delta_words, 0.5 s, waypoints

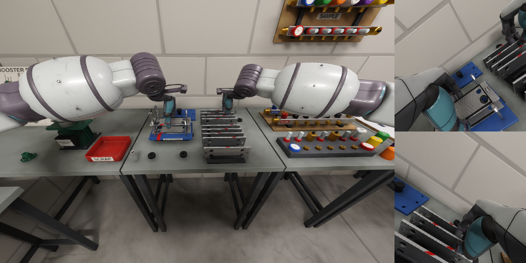R 154 338 615, 0 99 16, -2 -16 99, 6, tips 22 43 153, 30 71 155, 5 70 155. L -123 318 505, -3 100 1, 0 1 -100, 53, tips 22 -19 153, 30 -92 154, 5 -92 155. Base. Head -1 37. Camera 1230, 0 61 79, 100 0 0

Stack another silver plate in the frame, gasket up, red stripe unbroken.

R down 6 near 1 close 6t501512497i499490497m501494498 L down 26 close 15t501485498i500510498m500506499 B500500500 E500500
